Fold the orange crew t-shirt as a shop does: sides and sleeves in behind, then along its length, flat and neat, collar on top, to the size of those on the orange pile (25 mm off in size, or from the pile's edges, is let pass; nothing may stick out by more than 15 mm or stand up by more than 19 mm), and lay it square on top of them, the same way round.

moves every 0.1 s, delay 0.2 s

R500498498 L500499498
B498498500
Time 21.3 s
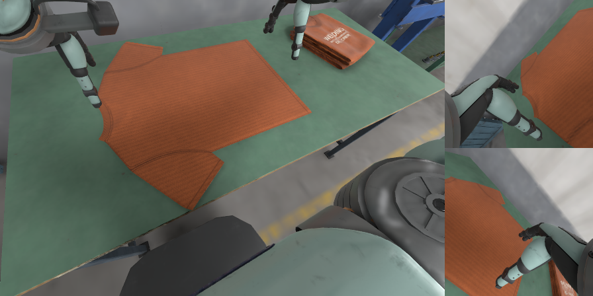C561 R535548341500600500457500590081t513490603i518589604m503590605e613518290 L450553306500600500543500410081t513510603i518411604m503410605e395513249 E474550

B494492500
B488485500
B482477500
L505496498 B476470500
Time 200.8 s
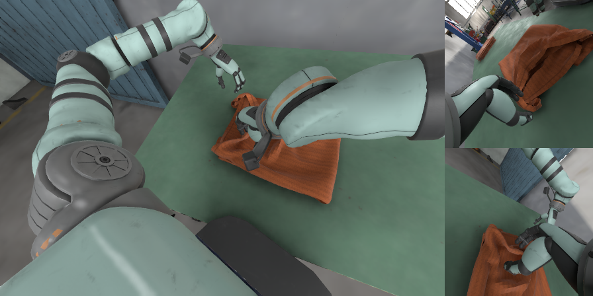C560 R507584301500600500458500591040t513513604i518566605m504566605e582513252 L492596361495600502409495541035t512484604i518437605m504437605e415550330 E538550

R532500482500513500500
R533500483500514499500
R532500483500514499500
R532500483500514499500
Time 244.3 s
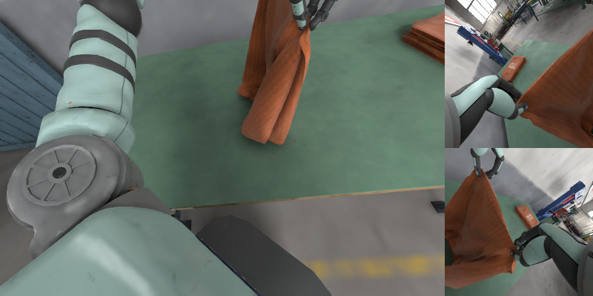C560 R525532318504600503585495553000t514537602i519546604m503544603e554490248 L522532373505600500400505495004t514466603i516450605m504450604e447526337 E538550

R504486497501500499500 L501485497500499499500
R504488497502499497500 L500488497501497497500
R505490496503498495500 L499490495502494494500
R508491496503498495500 L499491495501493494500
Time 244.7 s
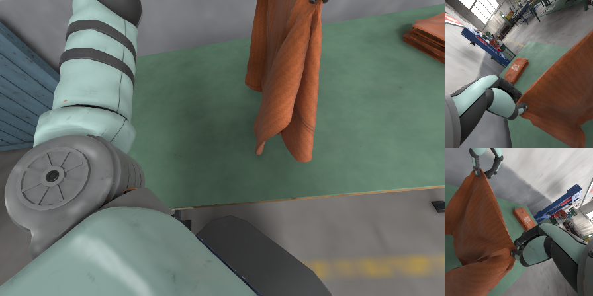C560 R527524317507600505584492554000t514537602i519546604m503544603e554488246 L522524373508600501401508493004t514466603i516450605m504450604e448523336 E538550

R511491496503498495500 L500491494501493494500
R514492496504498495500 L501492494501493494500e487501498
R515493495504498495500 L501493493501494494500
R515494495503497495500 L501493492501494494500
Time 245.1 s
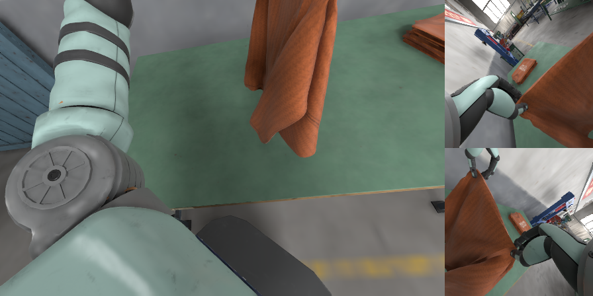C560 R531522317513599509581484556000t514537602i519546604m503544603e558486243 L523522371516599504403516484004t514466603i516450604m504450604e442524336 E538550

R515494495503497495500 L500494492501493494500
R515494495503498495500 L500494493501493494500
R514495496504498496500 L500494492501493494500
R513495496504498496500 L500495492502493494500
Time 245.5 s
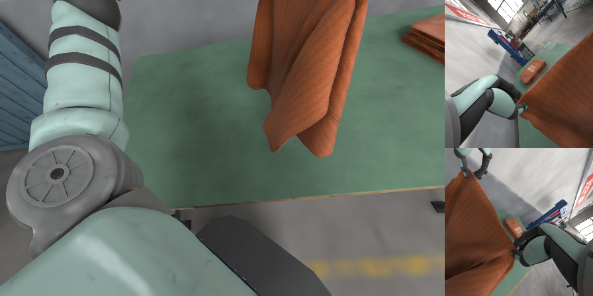C559 R538520316520597515578475558000t514537602i519546604m503544603e564485241 L523520369524597507407525474004t513466603i516450604m504450604e436524335 E538550

R513495495504498495500 L501496492502494495500
R513496495504498495500e515505498 L501496491502494495500
R513497496504497495500 L501496490503493495500
R513497496504497496500 L500496491503493495500
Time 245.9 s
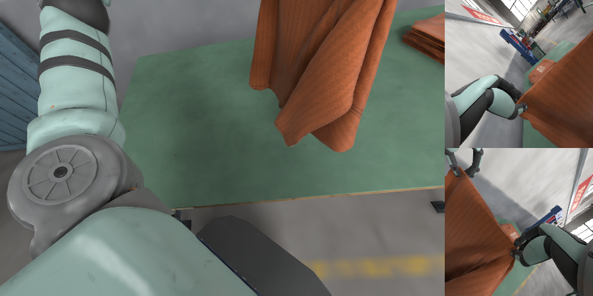C559 R544518315526594521574466559000t514537602i519546604m503544603e570486238 L523518367531594512412533466004t513466603i516450604m504450604e431525334 E538550

R513496496504498496500 L501496490502494494500
R513496496504498495500 L501496490502493494500
R512497496504497495500 L501497490503493495500
R512497497504497496500 L501497490503494495500
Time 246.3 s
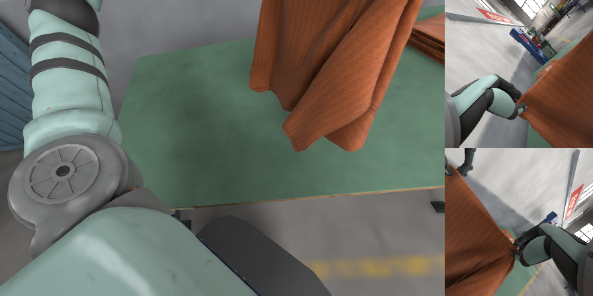C559 R550517314532591528569458559000t514537602i519546604m503544603e576487236 L524517363537591520419542458004t513466603i516450604m504450604e426525332 E538550

R512496498503498496500 L501496490503494495500t503482492
R511496498503497496500 L501495491502494496500
R511495498503496497500 L501495491502494497500
R511495498503496497500 L501495491503494497500
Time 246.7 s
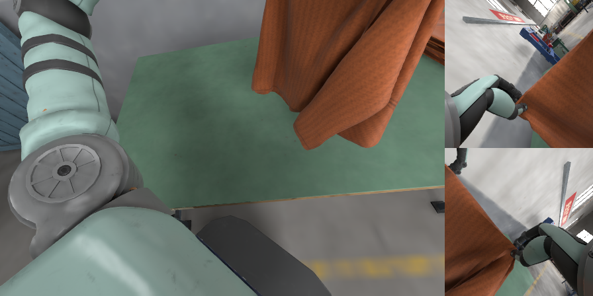C559 R555516314536587534563450560000t514537602i519546604m503544603e581489234 L524516360541587528427550453004t513466603i516450604m504450604e424524331 E538550

R512494498503497497500 L502494491503494497500
R511494498503497498500 L502494491502494497500
R510494498503497498500 L501494490502494497500
R510494498503496497500 L501494490503494498500
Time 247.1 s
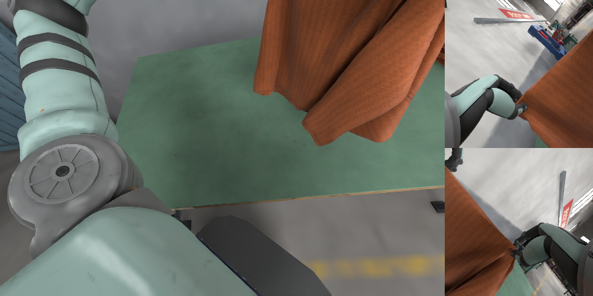C559 R560515314538584540557445561000t514537602i519546604m503544603e587492232 L525515357543584534434555448003t512466603i516450604m504450604e424523331 E538550

R509494498503496497500 L502494491503494498500
R509494498503497498500 L502494491502494497500m500507497
R509496499503497498500 L502495491502494497500t503482492
R510496499503497498500 L502495491503495498500
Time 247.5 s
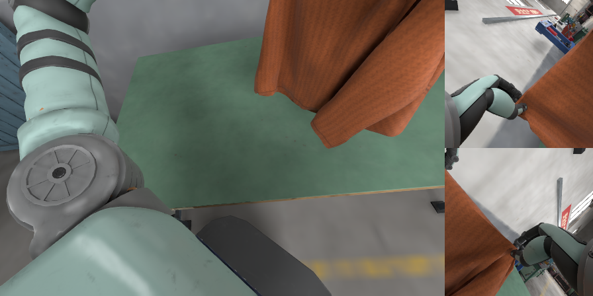C559 R564513314538580545552440561000t514537602i519546604m503544603e592494229 L526513354542581541442559444003t512466603i516450604m504450605e426522331 E538550

R510496498503497498500 L502495491503495498500
R509495498502497498500 L502495490502495498500
R510495499502497498500 L503495490502496498500
R510496499503497499500 L503496490502496499500
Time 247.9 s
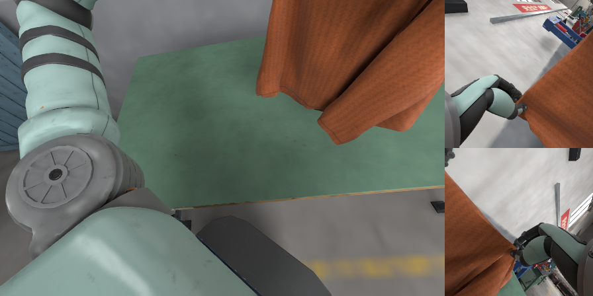C559 R569511315539577551546436562000t514537602i519546604m503544603e596497227 L526511351542577548449564442003t512466603i516450604m503449605e429521332 E538550

R510496499503497499500 L503496490502495499500
R509496499502497499500 L503495490502495499500
R508496499502498498500 L503496491502496498500
R507497499502498498500 L502496492503496498500
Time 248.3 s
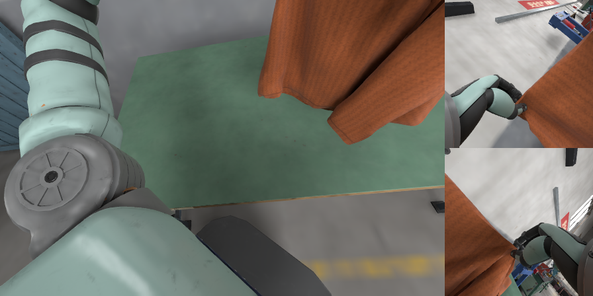C559 R573510315538575555543434561000t514537602i519546604m503544603e600500224 L528510348540575552454566440003t512466603i516450604m503449605e433519333 E538550

R505497499503497499500 L502497493503495498500
R504497498503497499500 L502497494502495498500
R503498498502498498500 L501497495502496499500
hold
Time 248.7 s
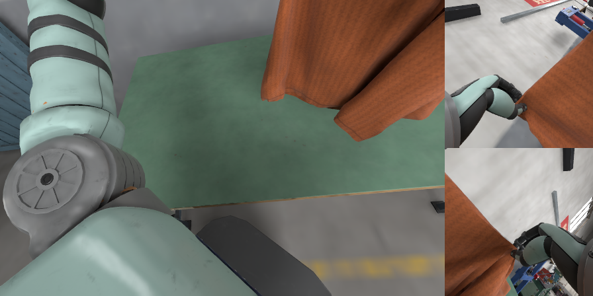C559 R576509316537572559539430561000t513537602i519546604m503544603e603503222 L529509345538572558461570440003t512466603i516450604m503449605e437517333 E538550

R499498499501499500500
hold
R499498498500500500500
hold
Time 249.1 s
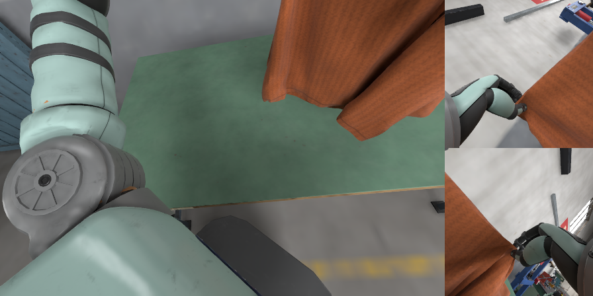C559 R576509316537571560537429560000t513537602i519546604m503544603e603503221 L529509345537571560462570440003t512466603i516450604m503449605e438517333 E538550

hold
hold
E493496
E471485
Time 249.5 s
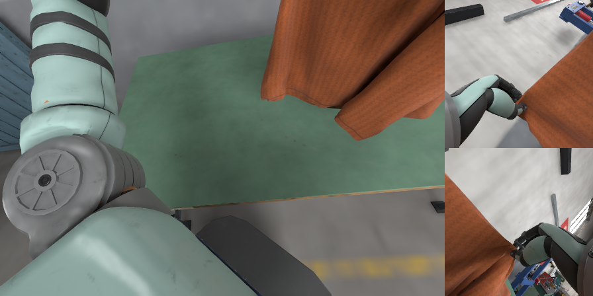C559 R576509316537571560537429560000t513537602i519546604m503544603e603503221 L529509345537571560462570440003t512466603i516450604m503449605e438517333 E538550

E439468
E410452
E395444
E400447
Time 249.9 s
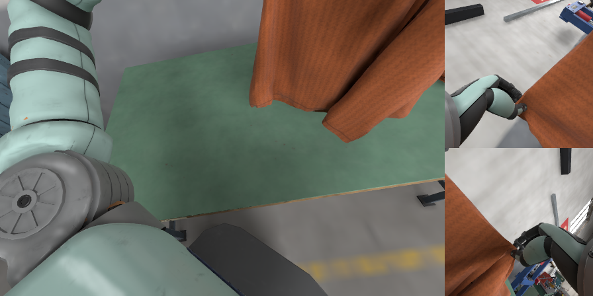C556 R562510325527571565527429565000t513537602i519546604m503544603e603504236 L511510347528571565472570435003t512466603i516450604m503449605e423518322 E529545

E425460
hold
hold
hold
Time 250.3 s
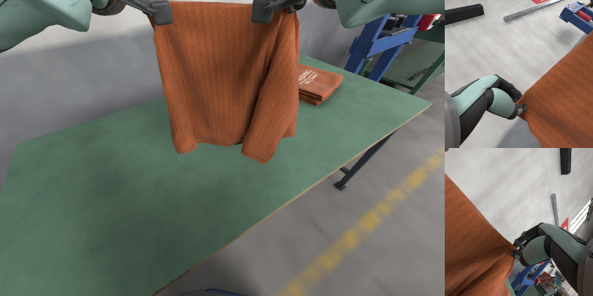C546 R518514339499571571499429571000t513537602i519546604m503544603e591508273 L463514338500571570500570429003t512466603i516450604m503449605e392522281 E505533

hold
L501498499501499500500
hold
L501498498500500500500
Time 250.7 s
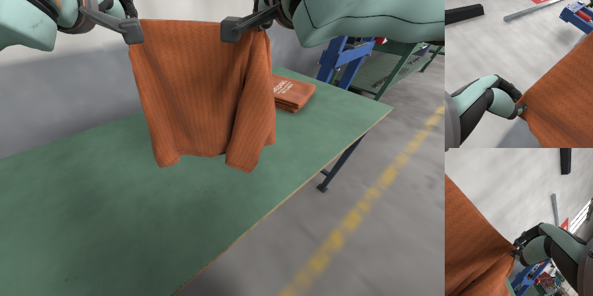C545 R516514339498571571498429571000t513537602i519546604m503544603e590508275 L460514338498571570501570429003t512466603i516450604m503449605e391522279 E504532

hold
hold
hold
hold
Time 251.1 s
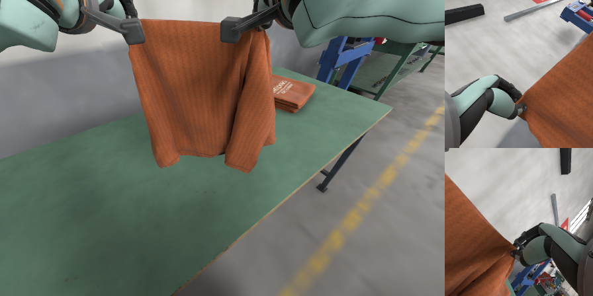C545 R516514339498571571498429571000t513537602i519546604m503544603e590508275 L460514338498571570502570429003t512466603i516450604m503449605e391522279 E504532

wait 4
B502497502
B504492505
B506487507
B508482509
R504499499 B511477512
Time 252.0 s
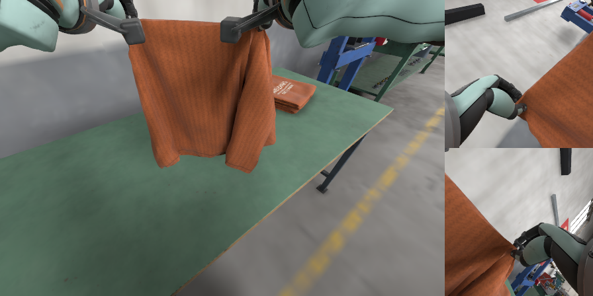C545 R516514339498571571498429571000t513537602i519546604m503544603e592509275 L461514338498571570502570429003t511466603i516450604m503449605e392522279 E504532

B513473515
B515470518
B517466520
B520461522
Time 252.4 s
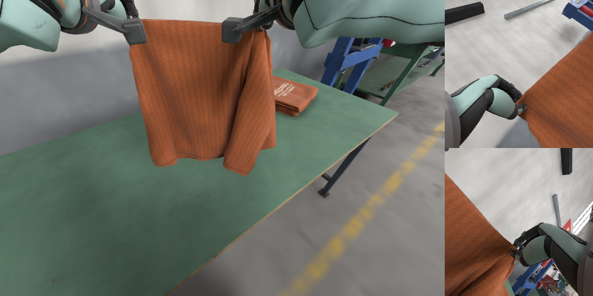C545 R516515339498571571498429571000t513537602i519546604m503544603e592509277 L461514338498571570502570429003t511466603i516450604m503449605e393522279 E504532

B522458523
B523454525
B524451528
L501498498 B527448530
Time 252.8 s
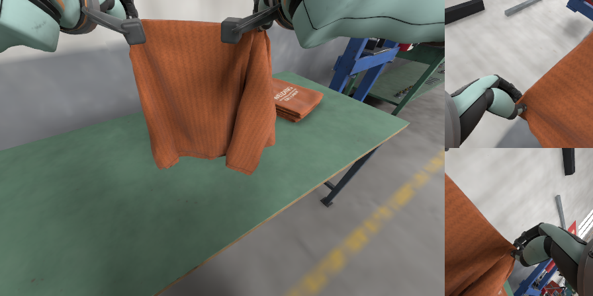C545 R516515339498571571498429571000t513537602i519546604m503544603e593509277 L461514338498571570502570429003t511466603i516450604m503449605e394522279 E504532

B528446531
B529443532
B530441533
B532439534
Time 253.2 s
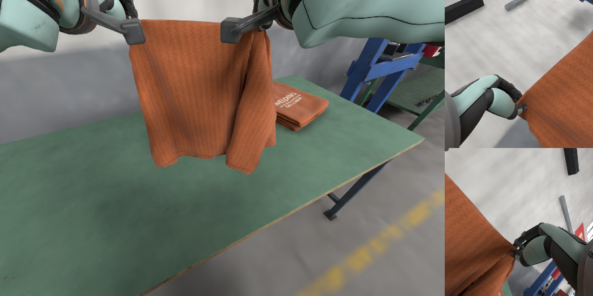C545 R516515339498571571498429571000t513537602i519546604m503544603e593509278 L460514338498571570502570429003t511466603i516450604m503449605e394522279 E504532

B533438535
B533436537
B533436537
B534435537
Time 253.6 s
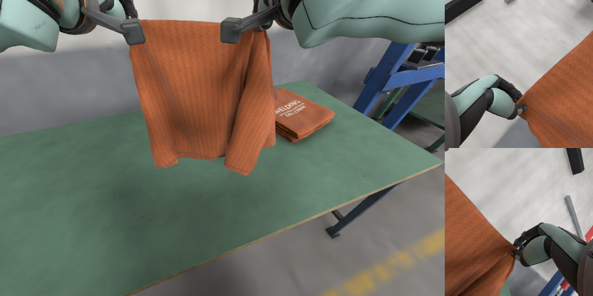C545 R516514339498571571498429571000t513537602i519545604m503544603e593509278 L460514338498571570502571429003t511466603i516450604m503449605e394522279 E504532

B534435537
B534435537
B533435536
B533436536
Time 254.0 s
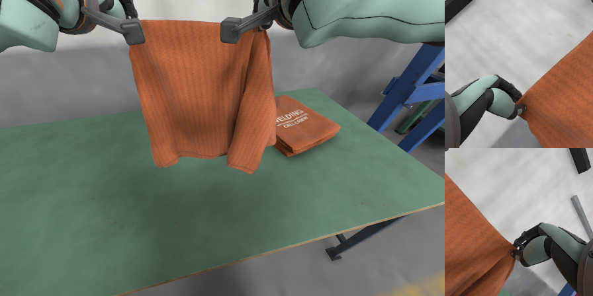C545 R516515339498571571498429571000t513537602i519545604m503544603e593509278 L460514338498571570502570429003t511466603i516450604m503449605e394522279 E504532

B533437536
B532439535
B530441534
B529443532
